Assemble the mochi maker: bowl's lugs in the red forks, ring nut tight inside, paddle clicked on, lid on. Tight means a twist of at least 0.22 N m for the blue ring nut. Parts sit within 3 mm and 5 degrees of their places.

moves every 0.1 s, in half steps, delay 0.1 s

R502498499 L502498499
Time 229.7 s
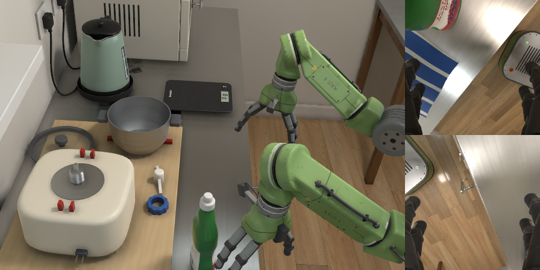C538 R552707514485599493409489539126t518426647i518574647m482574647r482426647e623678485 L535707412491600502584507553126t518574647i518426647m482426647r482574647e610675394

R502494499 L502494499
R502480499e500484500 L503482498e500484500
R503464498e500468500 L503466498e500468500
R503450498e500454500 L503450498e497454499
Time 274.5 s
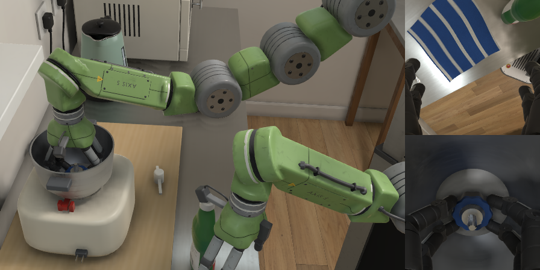C538 R440692454500600500400500505035t519475646i518525646m482525646r482474646e513646473 L519684389491600498557507582126t518574647i518426647m482426647r482574647e596651402

R504496503500498500500t500505499i500492498m500492498r500508498
R504496503500496500500t500501500i500499500m500499500r500501500
Rt500499500i500501500m500501500r500499500
R505496502500496500500t500499500i500502500m500502500r500499500
R504496500500490500500t500498500i500502500m500502500r500499500
R504496500500480500500t500497500i500502500m500503500r500498500
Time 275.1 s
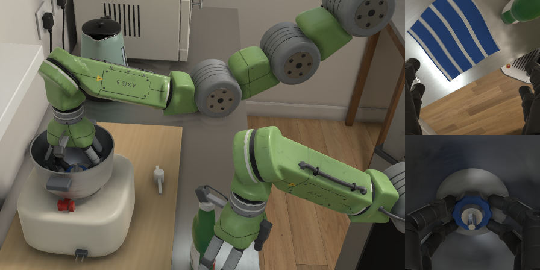C538 R440692454500600500400500503039t519472646i518528646m482527646r482472646e513646473 L519684389491600498557507582126t518574647i518426647m482426647r482574647e596651402

R504496500501450502500t500495500i500505500m500505500r500496500
R504498500501420502500t499495500m500505500r500496500
R504498500500398500500t499497500
R504496500500390500500m500502500
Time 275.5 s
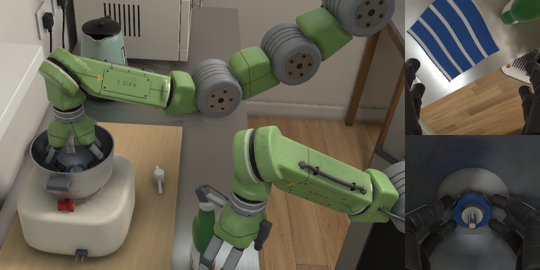C538 R439692454500600500407500463049t519467646i518532646m482531646r482468647e513645473 L519684389491600498557507582126t518574647i518426647m482426647r482574647e596651402

R504496500500388500500
R504498500500388500500
R504496500500388500500
R504496500500386500500
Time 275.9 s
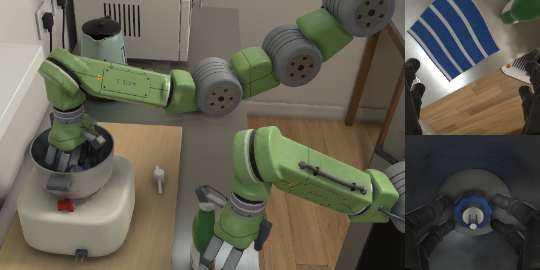C538 R439692454500600500452500412050t518467646i518533646m482532646r482468646e513645473 L519684389491600498557507582126t518574647i518426647m482426647r482574647e596651402

R504498500501386502500
R504498500501388502500
R504498500500388500500
R504496500500386500500
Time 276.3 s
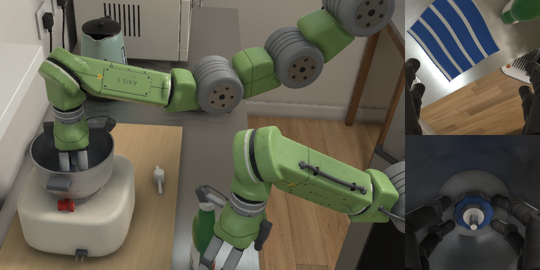C538 R439692454500600500539500408050t518467646i518533646m482532646r482468646e514643473 L519684389491600498557507582126t518574647i518426647m482426647r482574647e596651402

R504498500500386500500
R504496500501388502500
R504496500501388502500
R504496500500388500500
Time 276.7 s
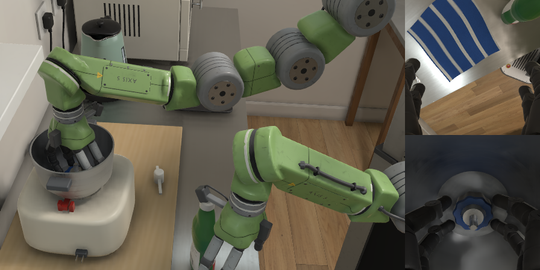C538 R439692454500600500593500464050t518467646i518533646m482532646r482468646e514641473 L519684389491600498557507582126t518574647i518426647m482426647r482574647e596651402

R504498500500388500500
R503496501501388502500
R504498500501388502500
R504496500500386500500
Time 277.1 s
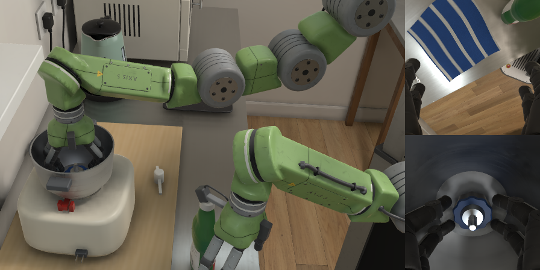C538 R439692454500600500591500541050t518467646i518533646m482532646r482468646e514639473 L519684389491600498557507582126t518574647i518426647m482426647r482574647e596651402

R504498500500388500500
R503496501500388500500
R504498500500388500500
R504496500501396502500t500502500i500497500m500498500r500503500
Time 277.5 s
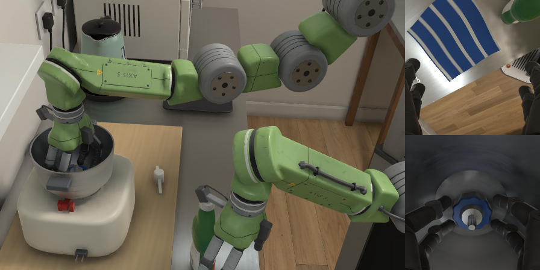C538 R439692454500600500534500594050t518467646i518533646m482532646r482468646e514635473 L519684389491600498557507582126t518574647i518426647m482426647r482574647e596651402

R504498500500418500500t500505500i500495500m500496500r500505500
R504498500500442500500m500496500
R503498501500470500500t500505500i500495500m500496500r500505500
Rt500501500i500495500m500496500r500505500
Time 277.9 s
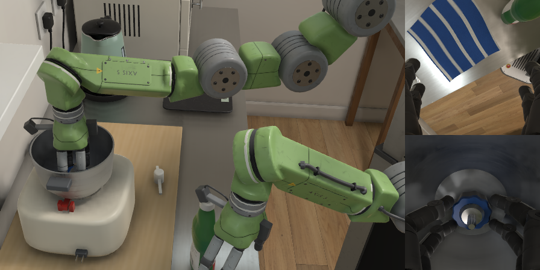C538 R440692454500600500485500599042t518471646i518529646m482529646r482471647e515634473 L519684389491600498557507582126t518574647i518426647m482426647r482574647e596651402

Rt500499500i500495500m500496500r500500501
Ri500495500m500501500r500499500
R504498500500504500500t500505499i500495499m500495499r500507498
R504498500500518500500t500510498i500490497m500489497r500515496
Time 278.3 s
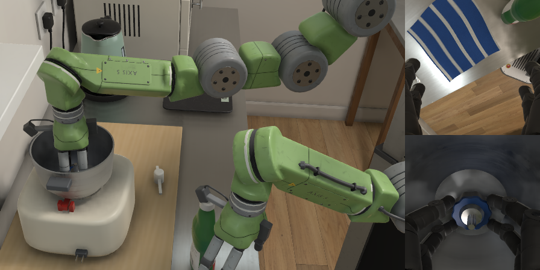C538 R439692454500600500481500598038t518470647i518525647m482527646r482471647e515634473 L519684389491600498557507582126t518574647i518426647m482426647r482574647e596651402

R504498500500540500500t500514496i500486495m500483495r500520494
R504496500500570500500t500509498i500490497m500489497r500513497
R504496500500594500500t500507498
R504496500501608502500t500508498i500489497m500489497r500513497
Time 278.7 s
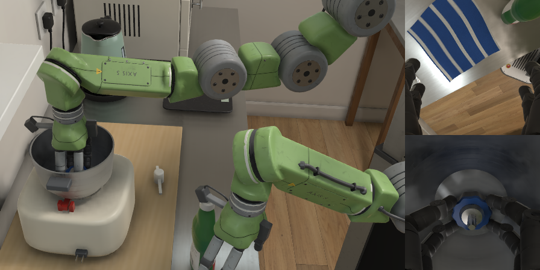C538 R440692454501600500507500600035t518474646i518524646m482526646r482474646e514635473 L519684389491600498557507582126t518574647i518426647m482426647r482574647e596651402

R504496500501610502500t500509498i500487496m500487496r500515496
R503496501500612500500t500510497i500486495m500485496r500517495
R503496501498612501500i500485495m500484496
R503496501500610500500
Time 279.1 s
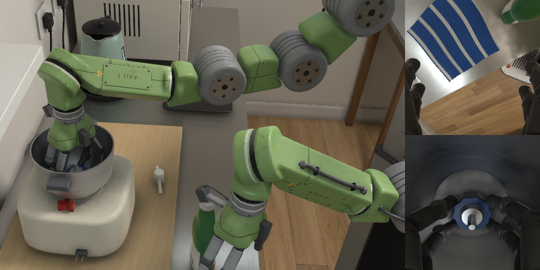C538 R440692454500600500575500566034t519474646i518524646m482526646r482474646e514638473 L519684389491600498557507582126t518574647i518426647m482426647r482574647e596651402

R503496501500610500500m500484495
R503496501500610500500
R503496501501612502500
R503496501500612500500
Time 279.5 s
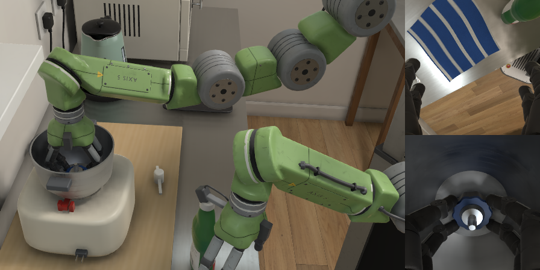C538 R440692454500600499600500495034t519475646i518524646m482526646r482474646e514641473 L520684389491600498557507582126t518574647i518426647m482426647r482574647e596651402

R503496501500610500500
R503496501500610500500
R503496501500612500500
R503496501500612500500
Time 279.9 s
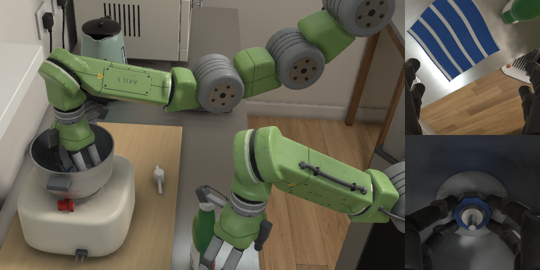C538 R440692454500600500567500426034t519475646i518524646m482526646r482474646e514643473 L519684389491600498557507582126t518574647i518426647m482426647r482574647e596651402

R503496501500610500500
R504496503500610500500
R504496503500612500500
R504496503500612500500
